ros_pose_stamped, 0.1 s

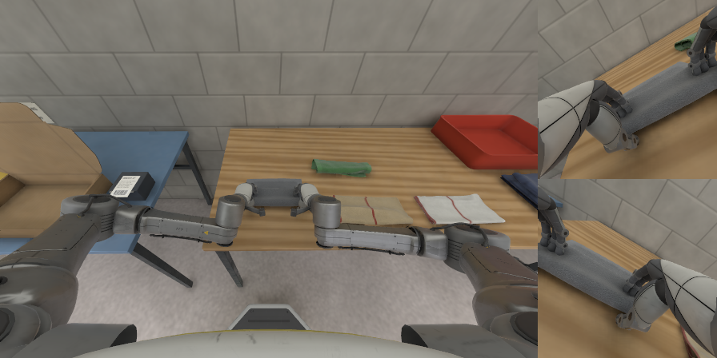R 552 -119 24, 21 15 -97, 98 0 21, 45, tips 14 20 134, 25 81 135, 7 81 135, -12 82 131. L 555 65 23, 21 -14 -97, -98 1 -22, 45, tips 14 -20 134, 25 -81 136, 6 -82 136, -11 -82 131. Base. Head 0 49. Camera 133 0 643, 66 0 -75, 0 -100 0
right_pose: {position: {x: 0.5518, y: -0.1193, z: 0.0238}, orientation: {x: 0.695, y: 0.707, z: 0.127, w: 0.024}}
right_gripper: {position: 0.0451}
right_thumb: {thumb_x: 0.0136, thumb_y: 0.0201, thumb_z: 0.1341}
right_index: {index_x: 0.0247, index_y: 0.0814, index_z: 0.1352}
right_middle: {middle_x: 0.0066, middle_y: 0.0814, middle_z: 0.1353}
right_ring: {ring_x: -0.0117, ring_y: 0.0819, ring_z: 0.1313}
left_pose: {position: {x: 0.5545, y: 0.0647, z: 0.0228}, orientation: {x: -0.692, y: 0.710, z: -0.127, w: 0.026}}
left_gripper: {position: 0.0451}
left_thumb: {thumb_x: 0.0136, thumb_y: -0.0201, thumb_z: 0.1342}
left_index: {index_x: 0.0252, index_y: -0.0813, index_z: 0.1356}
left_middle: {middle_x: 0.0062, middle_y: -0.0816, middle_z: 0.1356}
left_ring: {ring_x: -0.0114, ring_y: -0.0823, ring_z: 0.1310}
base: {forward: 0.0000, left: 0.0000, turn_left: 0.000}
head: {pan: 0.001, tilt: 0.848}

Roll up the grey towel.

right_pose: {position: {x: 0.5539, y: -0.1195, z: 0.0229}, orientation: {x: 0.695, y: 0.707, z: 0.130, w: 0.027}}
right_gripper: {position: 0.0365}
right_thumb: {thumb_x: 0.0146, thumb_y: 0.0251, thumb_z: 0.1341}
right_index: {index_x: 0.0247, index_y: 0.0774, index_z: 0.1352}
right_middle: {middle_x: 0.0066, middle_y: 0.0764, middle_z: 0.1353}
right_ring: {ring_x: -0.0116, ring_y: 0.0769, ring_z: 0.1313}
left_pose: {position: {x: 0.5566, y: 0.0646, z: 0.0210}, orientation: {x: -0.692, y: 0.710, z: -0.129, w: 0.029}}
left_gripper: {position: 0.0339}
left_thumb: {thumb_x: 0.0146, thumb_y: -0.0271, thumb_z: 0.1342}
left_index: {index_x: 0.0252, index_y: -0.0753, index_z: 0.1356}
left_middle: {middle_x: 0.0062, middle_y: -0.0756, middle_z: 0.1356}
left_ring: {ring_x: -0.0114, ring_y: -0.0783, ring_z: 0.1310}
base: {forward: 0.0001, left: 0.0000, turn_left: 0.000}
